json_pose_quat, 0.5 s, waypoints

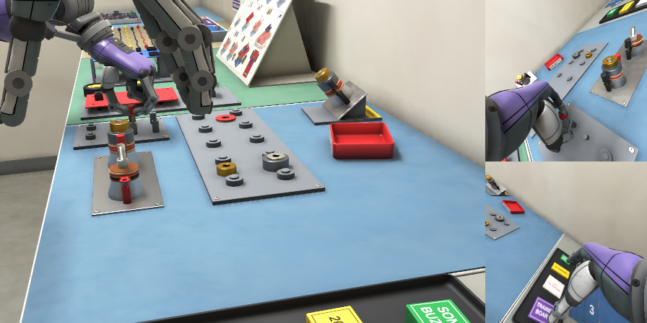R 450 -316 210, 0 0 -100, 100 0 0, 96, tips 15 -12 123, 21 106 124, 4 106 125, -13 107 122. L 483 295 31, 0 -2 -100, -90 43 -1, 1, tips 18 -34 106, 19 -56 108, 6 -45 63, -10 -43 55. Base. Camera 457 -709 302, 20 92 -34, 97 -22 -4
{"right": {"position": [0.450, -0.316, 0.210], "rotation": [0.000, -0.707, -0.707, 0.000], "gripper": 0.096, "thumb": [0.015, -0.012, 0.123], "index": [0.021, 0.106, 0.124], "middle": [0.004, 0.106, 0.125], "ring": [-0.013, 0.107, 0.122]}, "left": {"position": [0.483, 0.295, 0.031], "rotation": [0.004, 0.532, -0.847, 0.008], "gripper": 0.001, "thumb": [0.018, -0.034, 0.106], "index": [0.019, -0.056, 0.108], "middle": [0.006, -0.045, 0.063], "ring": [-0.010, -0.043, 0.055]}, "base": [0.000, 0.000, 0.000]}

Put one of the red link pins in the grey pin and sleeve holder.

{"left": {"position": [0.483, 0.295, 0.020], "gripper": 0.000, "thumb": [0.019, -0.038, 0.105], "index": [0.020, -0.052, 0.106]}}
